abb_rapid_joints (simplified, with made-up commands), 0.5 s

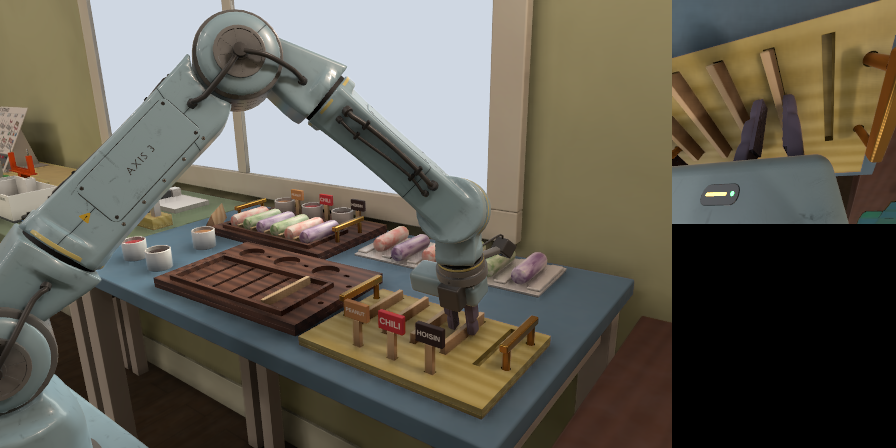R joints 17 43 -22 95 27 44 107, 578 -286 31, 26 0 -97, 0 -100 0, 20. Torso joints 487. Base. Camera -89 -627 415, 72 63 -29, 65 -76 -5
MoveAbsJ [17.2,42.6,-22.0,94.6,27.3,44.3,107.0], v10, fine, tool0;
g_MoveTo 19.9;
Set_torso [486.6];
Set_base [0.0,0.0,0.0];

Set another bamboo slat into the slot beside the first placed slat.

MoveAbsJ [17.1,42.5,-22.0,94.6,27.3,44.3,107.0], v10, fine, tool0;
g_MoveTo 0.0;
Set_base [0.0,0.1,0.0];
